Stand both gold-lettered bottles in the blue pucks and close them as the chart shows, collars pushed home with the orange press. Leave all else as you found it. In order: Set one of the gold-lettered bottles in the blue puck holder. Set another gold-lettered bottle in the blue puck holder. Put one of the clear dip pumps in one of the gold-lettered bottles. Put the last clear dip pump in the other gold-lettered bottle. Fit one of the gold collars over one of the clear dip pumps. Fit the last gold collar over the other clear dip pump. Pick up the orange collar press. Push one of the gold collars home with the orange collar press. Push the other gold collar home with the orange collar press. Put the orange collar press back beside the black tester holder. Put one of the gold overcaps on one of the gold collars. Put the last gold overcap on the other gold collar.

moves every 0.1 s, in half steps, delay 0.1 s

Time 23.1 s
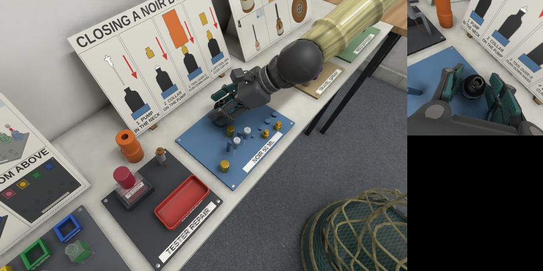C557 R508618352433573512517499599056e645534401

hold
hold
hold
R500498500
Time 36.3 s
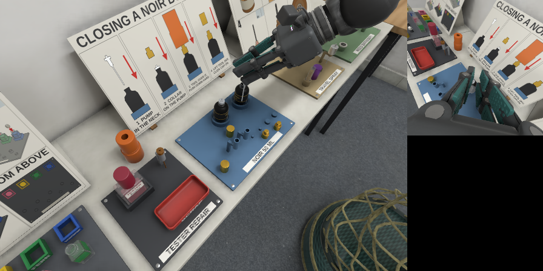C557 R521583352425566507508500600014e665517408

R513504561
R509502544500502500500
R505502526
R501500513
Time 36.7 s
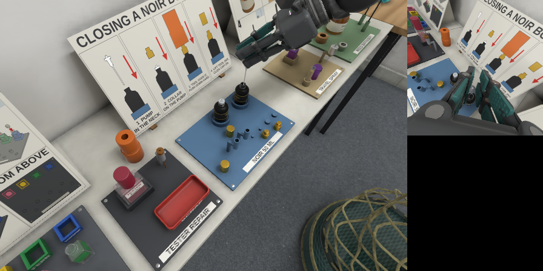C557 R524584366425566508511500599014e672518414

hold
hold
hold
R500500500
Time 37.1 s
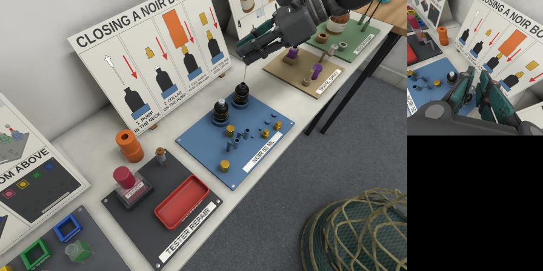C557 R524584367425566509512500599014e672518414

hold
hold
hold
R500514500
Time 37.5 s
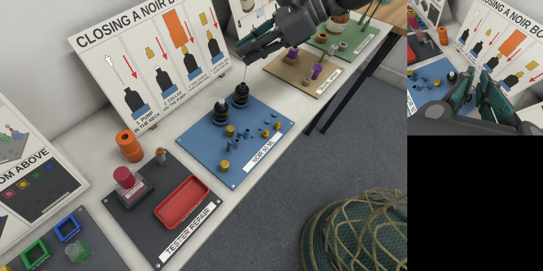C557 R524584368425566509512500599014e672518414

R500532500
R500548500
R500554500
R500554500
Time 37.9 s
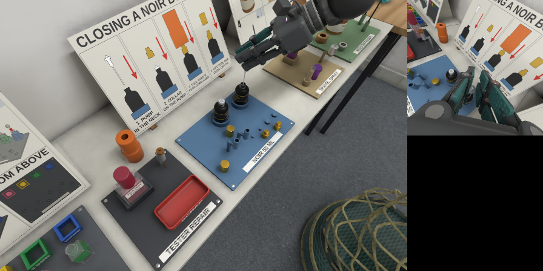C557 R524592368425566509511500599014e670523416

R500550500
R500540500
R500528500
R500520500
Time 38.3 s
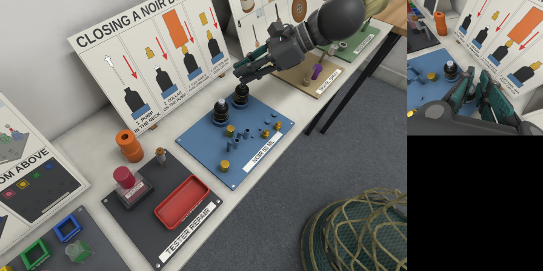C557 R524601368425566509511500599014e669528417

R500516500
R500514500497500499500
R498518501
hold
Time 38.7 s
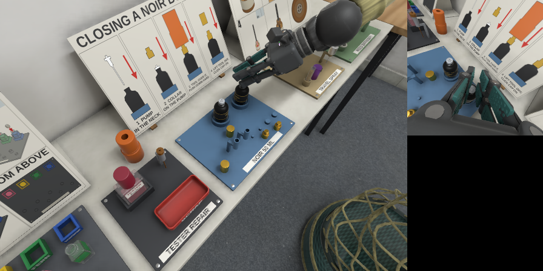C557 R524603368425565508511500599015e668530418

R498516501
R500510500501502497500
R499502498
hold
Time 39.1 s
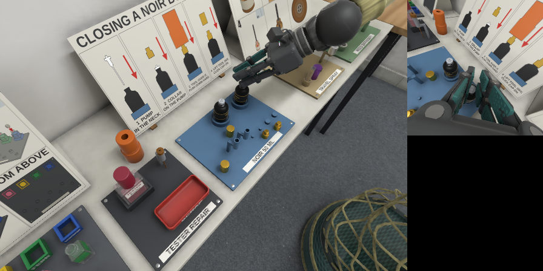C557 R524603368425565509512500599015e668530418

hold
hold
R500502500500500500517
hold
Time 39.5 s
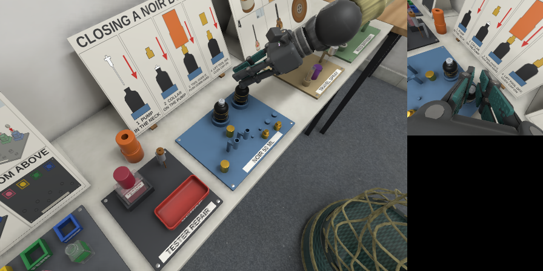C557 R524603368425566509512500599015e668530417

R500500500
hold
hold
hold
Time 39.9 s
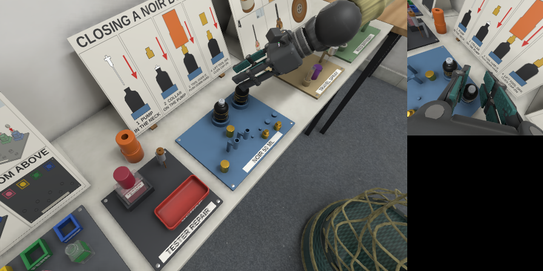C557 R524603368425566509512500599032e668530417

R500484500
R502470499
R507470493500498500500
R514484484
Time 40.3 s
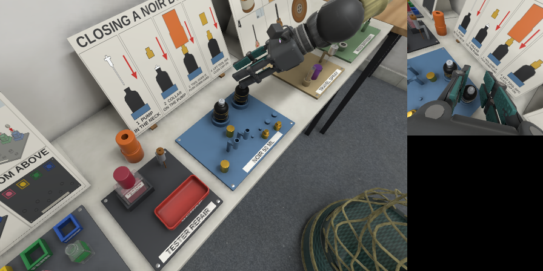C557 R524600368425566509512500599032e669528417

R527506471500496500500
R539524456500494500500
R553538445502494499500
R559546436501494497500
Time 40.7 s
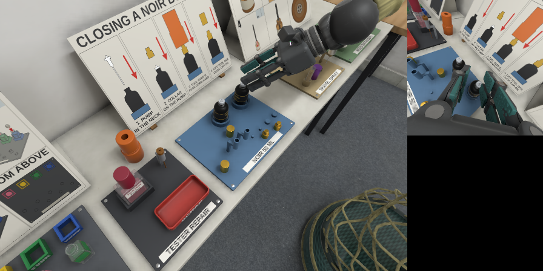C557 R531602360425566507509500600032e671528418

R559546433499492498500
R557544440499492498500
R544534453
R531524466500496500500
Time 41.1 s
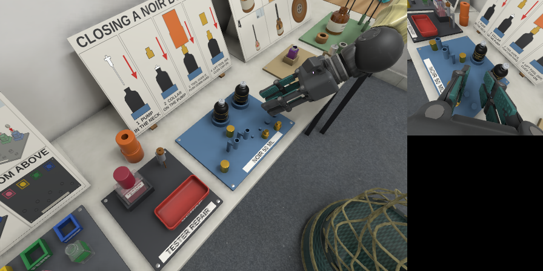C557 R544611347425567503504500600032e671533420

R519516478
R511508491
R504502495
hold
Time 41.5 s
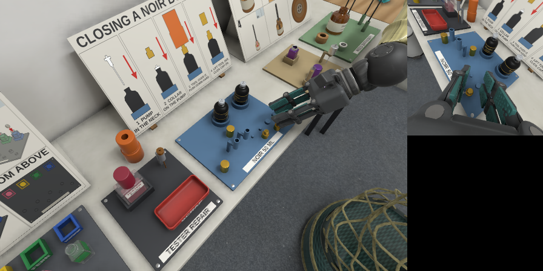C557 R548614343425566502502500600032e671535421

hold
hold
hold
R500514500
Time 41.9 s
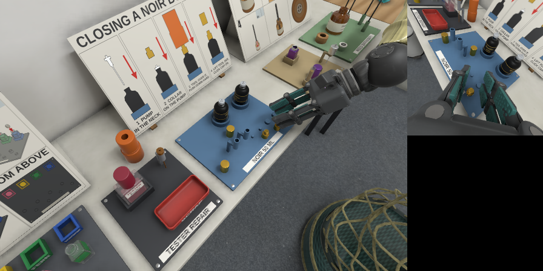C557 R548614343425566502502500600032e671535421

R500526500502500499497
R500532500
R499530498
R499522498
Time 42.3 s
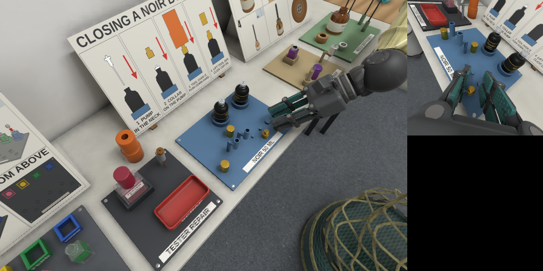C557 R548620343426567502502499600029e669539422

R500512500
hold
hold
R500500500500500500484
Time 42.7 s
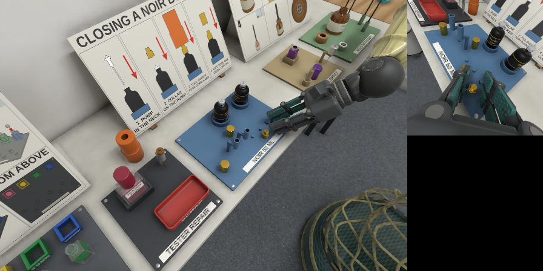C557 R548622343426567502502499600029e669540422

hold
hold
hold
hold
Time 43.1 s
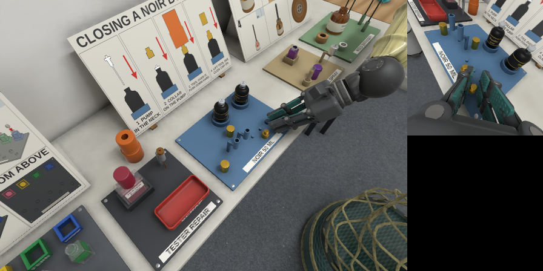C557 R548622343426567502502499600018e669541422

hold
R500484500
R500468500
R497450502
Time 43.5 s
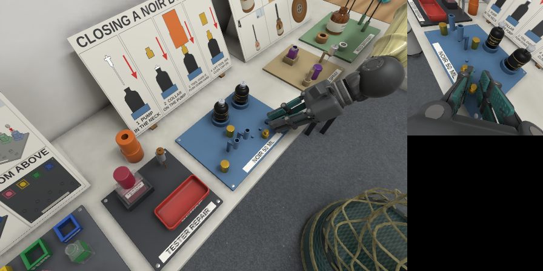C557 R548621343425567502502499600018e669540422

R490436506
R483422514
R475416521
R463430531
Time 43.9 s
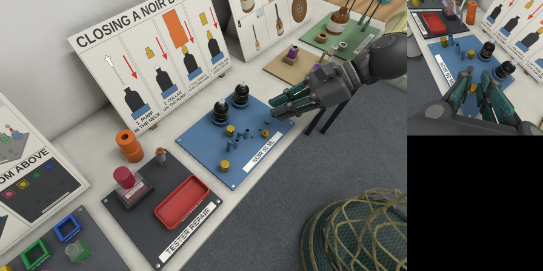C557 R545605345426567502502499600018e673525418

R451450543500502500500
R437472554498504501500
R429488560498504501500
R432498558500504500500
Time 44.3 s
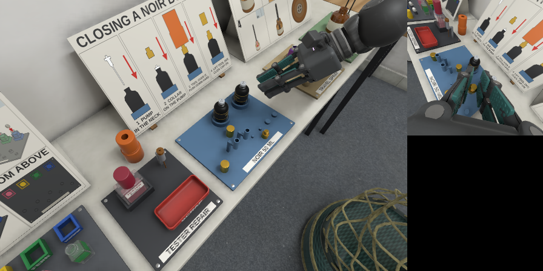C557 R535596353426567503504500600018e673521416

R440502550501504502500
R455506538
R471512526
R486512511500502500500
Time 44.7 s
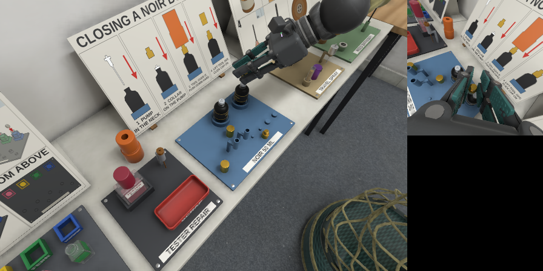C557 R522596365426567505506500600018e667525414

R495510503
R500506500
hold
hold
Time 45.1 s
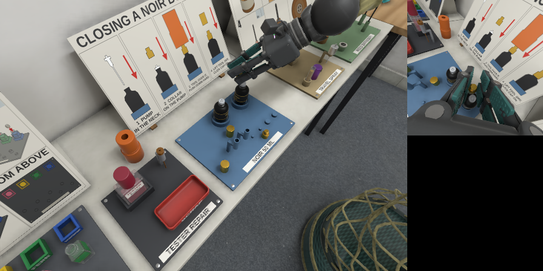C557 R520598366426567505507500600018e666526414

R500500500
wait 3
R500502500501500494500
R499502503500500488500
R498502504499500479500
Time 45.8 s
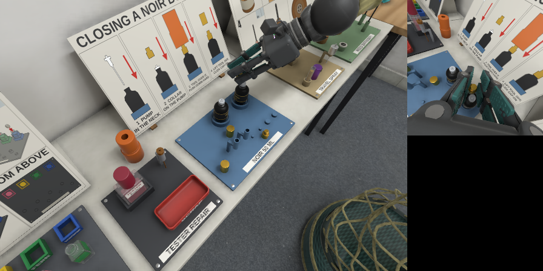C557 R520598366428569505507499600018e666524413

R499502506498500471500
R498502504497500466500
R498502504497500466500
R499502503498500468500
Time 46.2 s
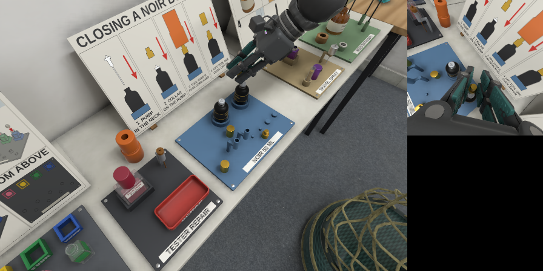C557 R520599367444583504507500600018e660523409

R500502504500500474500
R498510501501500483500
R498516501499500491500
R498516501
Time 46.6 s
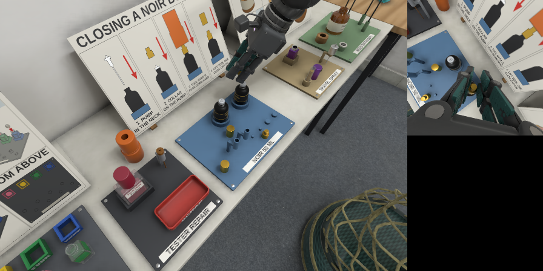C557 R520600368458591503506500600018e655525406

R500510500502502499500
R504506500507514500500
R509502499511526502500
R512500500511526514500
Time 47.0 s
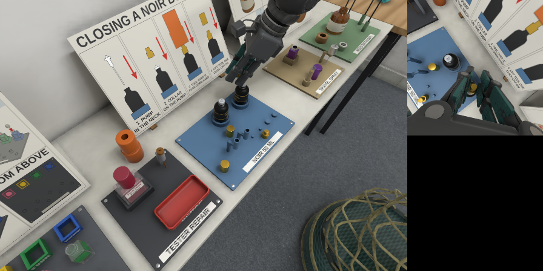C557 R520603368460591506511498599018e654524404

R513498501509518530500
R514496500507514536500
R514500500505512537500
R511502498504512536500
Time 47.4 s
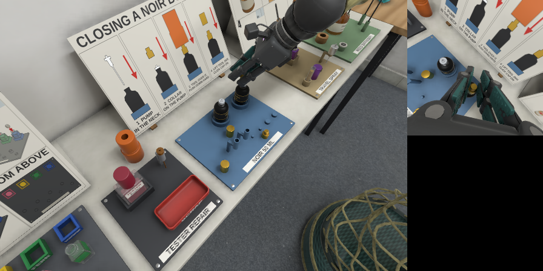C557 R523602368446582520527495596018e658513401

R509502499504514533500
R506504501503520519500
R498506501500524507500
R496508500500520500500
